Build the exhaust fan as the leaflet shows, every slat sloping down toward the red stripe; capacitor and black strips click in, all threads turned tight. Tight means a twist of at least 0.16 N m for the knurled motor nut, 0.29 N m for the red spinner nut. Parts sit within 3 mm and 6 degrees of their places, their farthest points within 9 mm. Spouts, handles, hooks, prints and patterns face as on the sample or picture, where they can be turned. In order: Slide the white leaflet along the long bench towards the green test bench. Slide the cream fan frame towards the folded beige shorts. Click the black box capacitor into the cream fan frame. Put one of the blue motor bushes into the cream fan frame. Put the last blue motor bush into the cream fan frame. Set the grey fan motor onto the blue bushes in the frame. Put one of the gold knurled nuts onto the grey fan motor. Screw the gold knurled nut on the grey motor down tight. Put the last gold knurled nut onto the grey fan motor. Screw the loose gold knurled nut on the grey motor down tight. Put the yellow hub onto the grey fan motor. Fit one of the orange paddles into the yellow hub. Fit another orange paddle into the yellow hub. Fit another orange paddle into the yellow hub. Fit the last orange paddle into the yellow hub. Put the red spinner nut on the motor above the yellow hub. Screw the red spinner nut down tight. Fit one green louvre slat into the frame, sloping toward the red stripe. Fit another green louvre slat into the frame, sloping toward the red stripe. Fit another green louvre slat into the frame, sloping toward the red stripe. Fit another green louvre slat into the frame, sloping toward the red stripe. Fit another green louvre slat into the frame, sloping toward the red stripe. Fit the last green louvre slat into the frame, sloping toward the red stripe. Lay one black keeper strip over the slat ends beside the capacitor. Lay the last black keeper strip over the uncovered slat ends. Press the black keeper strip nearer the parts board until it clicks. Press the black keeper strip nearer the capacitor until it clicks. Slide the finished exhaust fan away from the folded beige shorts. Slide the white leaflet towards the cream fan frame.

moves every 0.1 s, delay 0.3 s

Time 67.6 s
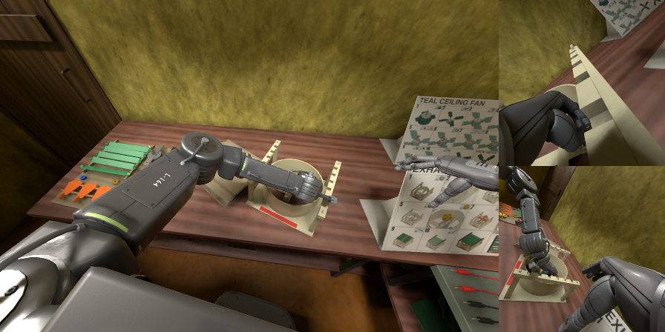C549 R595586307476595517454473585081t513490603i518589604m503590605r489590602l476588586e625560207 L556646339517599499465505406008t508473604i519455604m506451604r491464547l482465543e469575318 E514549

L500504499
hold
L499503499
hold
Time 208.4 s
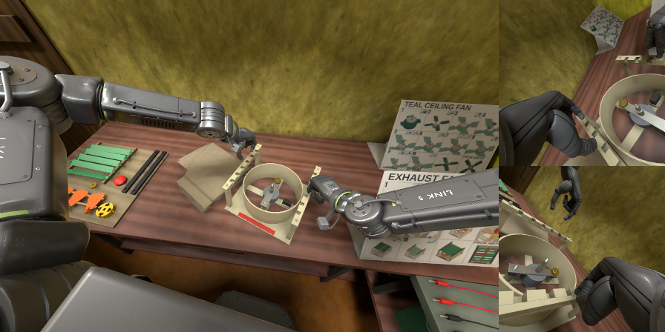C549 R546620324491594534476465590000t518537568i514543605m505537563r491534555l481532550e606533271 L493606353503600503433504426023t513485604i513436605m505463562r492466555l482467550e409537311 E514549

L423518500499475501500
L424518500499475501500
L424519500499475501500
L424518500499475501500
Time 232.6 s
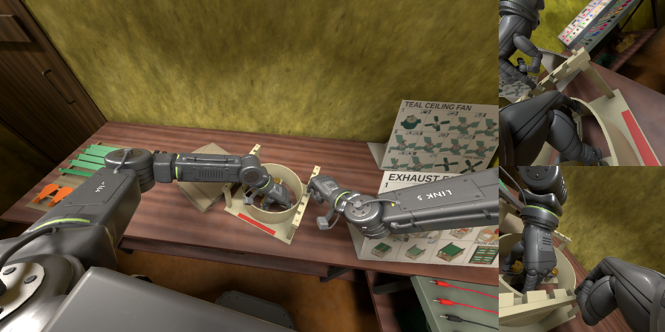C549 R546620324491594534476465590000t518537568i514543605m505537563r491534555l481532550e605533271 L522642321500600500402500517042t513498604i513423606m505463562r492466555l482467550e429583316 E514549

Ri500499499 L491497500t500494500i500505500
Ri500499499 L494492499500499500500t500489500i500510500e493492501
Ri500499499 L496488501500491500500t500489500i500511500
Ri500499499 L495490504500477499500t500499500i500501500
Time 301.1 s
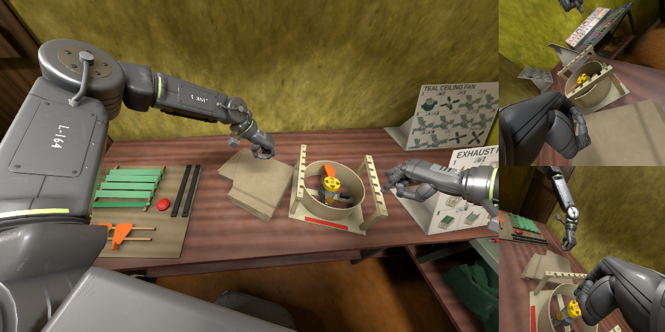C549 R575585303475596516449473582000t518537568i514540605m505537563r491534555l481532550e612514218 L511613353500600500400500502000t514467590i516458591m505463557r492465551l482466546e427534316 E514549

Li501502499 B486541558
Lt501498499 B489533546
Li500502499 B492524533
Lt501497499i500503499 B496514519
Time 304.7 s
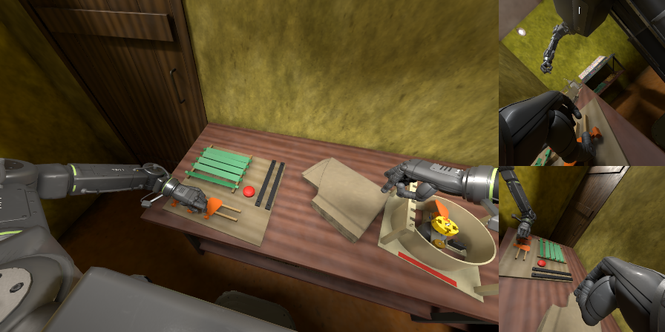C549 R576586303475596516449473582000t518537568i514540605m505537563r491534555l481532550e616514216 L457643318545587483418548531014t514480591i514442591m505464562r492466555l482467550e387567292 E514549

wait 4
L501499500
hold
hold
hold
L500500499
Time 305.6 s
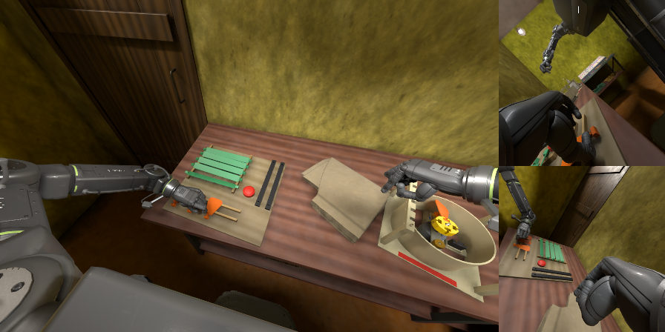C549 R576586303475596516449473582000t518537568i514540605m505537563r491534555l481532550e616514216 L457643318545588483418548531014t514480591i514442591m505464562r492466555l482467550e388567292 E514549

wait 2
L502505498
L504510498
L506514497
L506515497
L506513497
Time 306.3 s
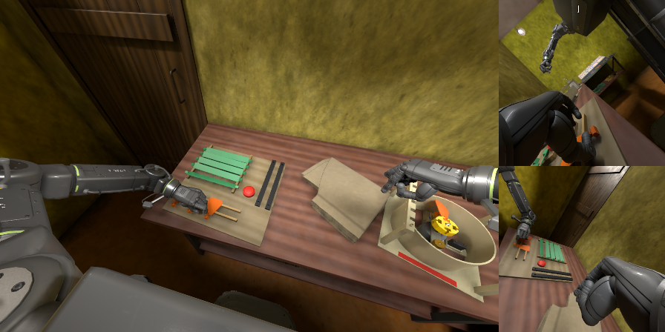C549 R576585303475596516449473582000t518537568i514540605m505537563r491534555l481532550e616514216 L458644318545588483418548531014t514480591i514442591m505464562r492466555l482467550e388567292 E514549

L506511497
L504507498
hold
hold
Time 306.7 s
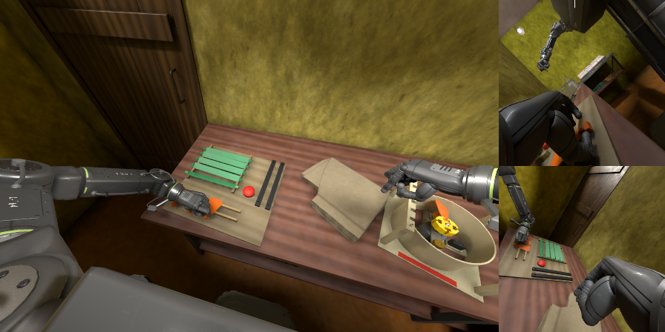C549 R576586303475596516449473582000t518537568i514540605m505537563r491534555l481532550e616514216 L460649318545587482418548531014t514480591i514442591m505464562r492466555l482467550e390570294 E514549

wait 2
L500500499
Lt500497500i500503500
Lt500495500i500505500
hold
Li500505500
Lt500498500i500505500
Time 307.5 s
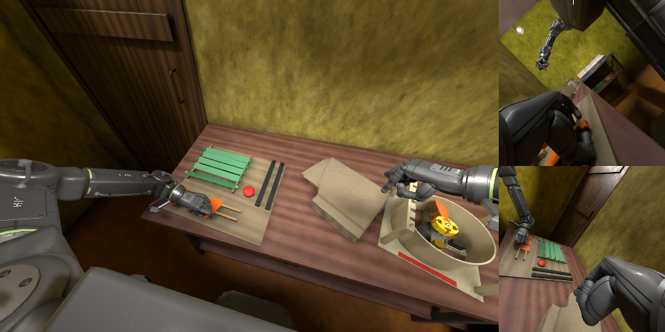C549 R576586303475596516449473582000t518537568i514540605m505537563r491534555l481532550e616514216 L461650317545588483418548531014t514479591i514443591m505464562r492466555l482467550e391571295 E514549

Lt500498500i500505500
Lt501498500i501505500
Lt500500499i500502499
Lt501497497i501504497m500500498r500500498l501500498
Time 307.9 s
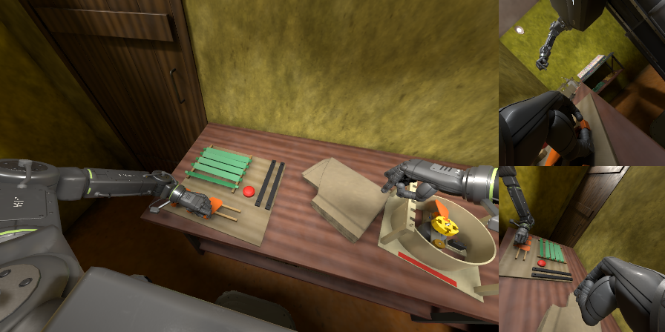C549 R576586303475596516449473582000t518537568i514540605m505537563r491534555l481532550e616514216 L461651317545588483418548531007t514475591i515448592m505464562r492466555l482467550e391571295 E514549

Lt501493496i501506496m500500497
Lr500500497
L500496499t500492497i501507497m500500497l501500498
L500490499r500500498
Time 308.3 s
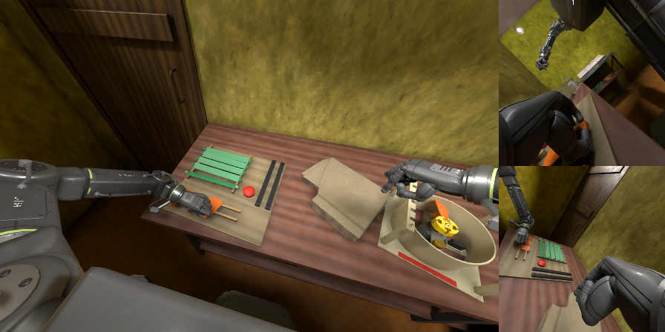C549 R576585303475596516449473582000t518537568i514540605m505537563r491534555l481532550e616514216 L461651317545588483418548531005t514475591i515451592m505464562r492466555l482467550e391571295 E514549

L501483499501500500500i502508496m500500497r500500498l501500498
L504477498501500501500t501492497r500500498l500500498
L508471498502500503500e493482496
L513465498502500505500m500500498r500500498l500500498
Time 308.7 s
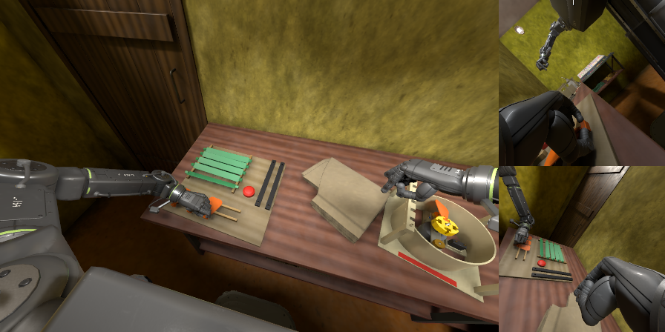C549 R576586303475596516449473582000t518537568i514540605m505537563r491534555l481532550e616514216 L461650317545588483418548531004t514474590i515451592m505463558r492466552l483467547e390570294 E514549

L518458498503500508500
L523450497503500509500
L524448497504500510500m500499498r500499498l500499499
L522451497503500509500
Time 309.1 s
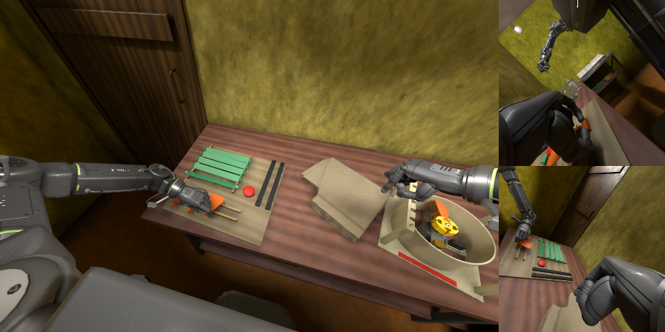C549 R576585303475596516449473582000t518537568i514540605m505537563r491534555l481532550e616514216 L463641317543589484417545532004t515474590i517451592m505463556r492466550l482467545e388565293 E514549

L518461498503500507500
L513471498502500505500
L508482498501500503500
L504490498t501492497r499499499l500499500
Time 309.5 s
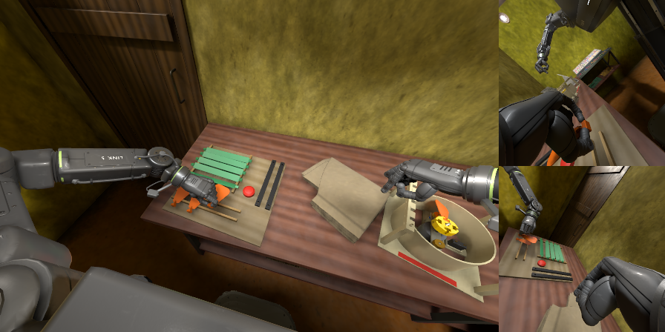C549 R576586303475596516449473582000t518537568i514540605m505537563r491534555l481532550e616514216 L470626317533594488412535533004t515474590i517451592m505463553r492466548l482466543e386558291 E514549

hold
hold
hold
hold
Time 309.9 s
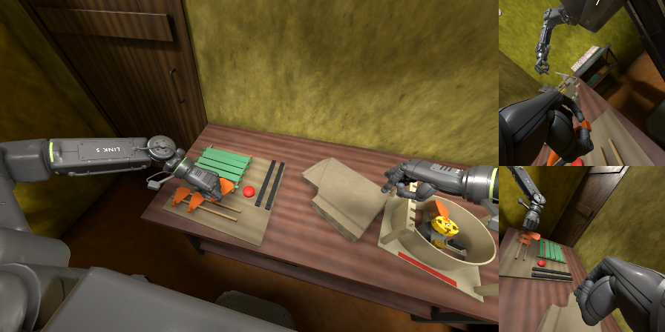C549 R576586303475596516449473582000t518537568i514540605m505537563r491534555l481532550e615514216 L473618317528595490411530534004t515474590i517451592m505462553r492465547l482466543e386555291 E514549

B500494497
B500485492
B501473487
B501463482
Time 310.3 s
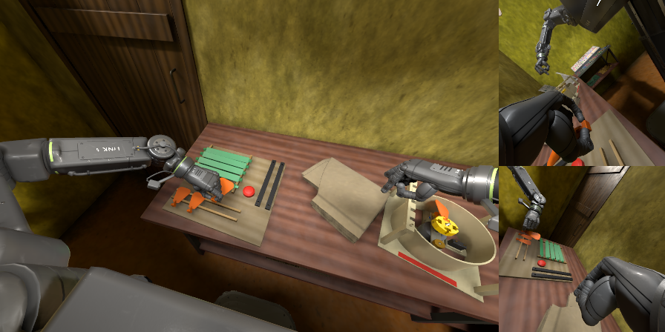C549 R576585303475596516449473582000t518537568i514540605m505537563r491534555l481532550e616514216 L473618316528595490411530534004t515474591i517451592m505462553r491465547l482465543e386555291 E514549

B501453477
B500445472
B500439469
B500436468
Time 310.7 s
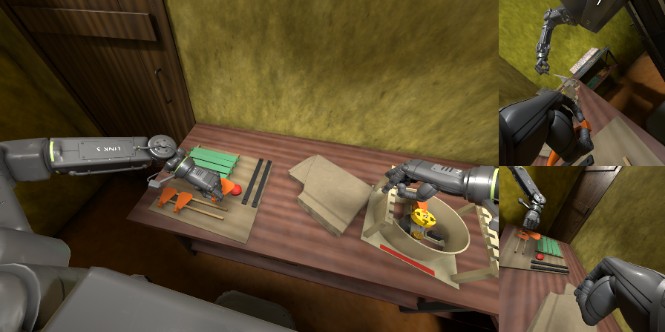C549 R577585303475596516449473582000t518537568i514540605m505537563r491534555l481532550e617514215 L474618316528595489411530534004t515474591i517451592m505462553r491465547l482465543e388555291 E514549

B500434467
B500434467
B500436468
B500440470
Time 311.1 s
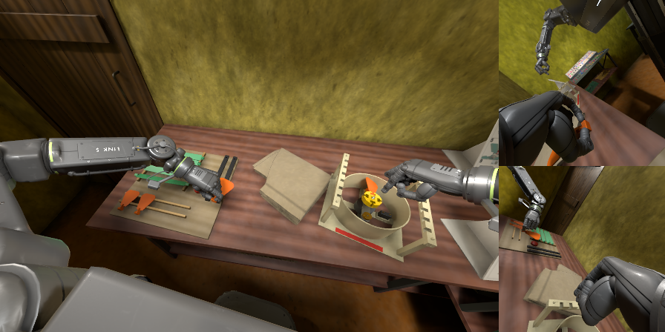C549 R576585303475596516449473582000t518537568i514540605m505537563r491534555l481532550e612514218 L473618316528595489411530534004t515474591i517451592m505462553r491465547l482465543e382555291 E514549

Lt502492497r500499500 B501446472
B501453476
B501462481
B500472486
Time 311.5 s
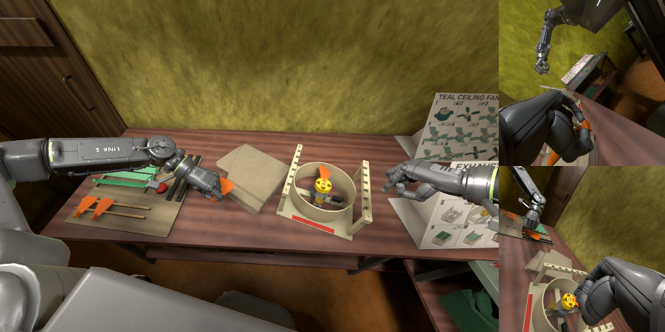C549 R576586303475595516449473582000t518537568i514540605m505537563r491534555l481532550e615514216 L473618316528595489411530534004t515474591i517451592m505462553r491465547l482465543e385555291 E514549

B500484491
hold
hold
hold
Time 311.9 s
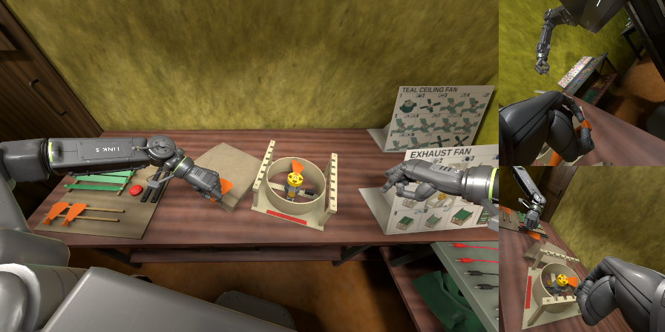C549 R575586303475595516449473582000t518537568i514540605m505537563r491534555l481532550e613514217 L472618317528596490411530534004t516474591i517451592m505462553r491464547l482465543e383555291 E514549

hold
hold
hold
hold
